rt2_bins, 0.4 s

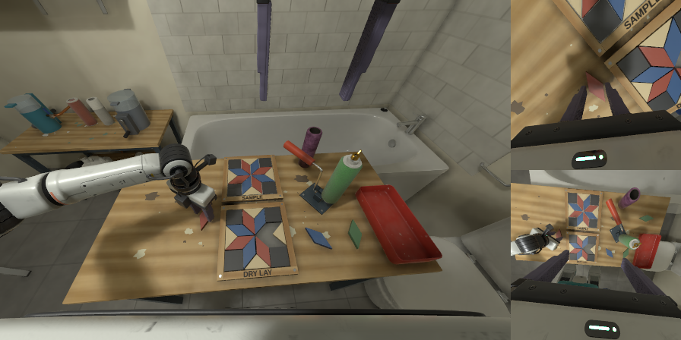R 432 -84 430, 0 0 -100, 0 -100 0, 128. L 404 172 30, 0 0 -100, -48 -88 0, 46. Base. Head 0 50. Camera 147 0 563, 64 0 -77, 0 -100 0

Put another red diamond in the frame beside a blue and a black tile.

0 128 128 128 128 128 128 0 128 128 123 128 128 126 184 128 128 128 128 128
